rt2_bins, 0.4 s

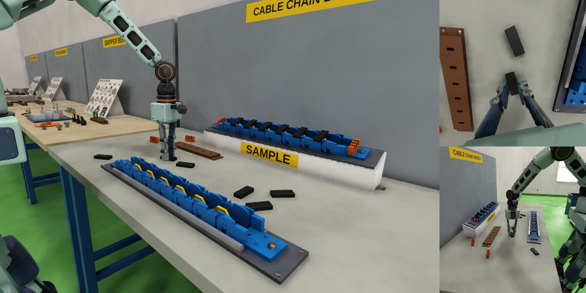R 514 56 22, 0 0 -100, -95 -32 -1, 22. Base. Camera 39 -666 282, 69 68 -26, 70 -71 2

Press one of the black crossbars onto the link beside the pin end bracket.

0 113 120 173 128 128 158 255 128 128 128
